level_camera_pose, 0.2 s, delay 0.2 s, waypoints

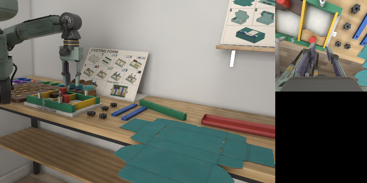R -271 184 958, 1 100 1, 99 -1 -17, 34. Base. Camera 1173, 1 22 98, 100 -6 0
R432546489501600501599499483034 B500500500

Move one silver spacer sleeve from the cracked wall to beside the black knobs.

R420553486500600500598500479034
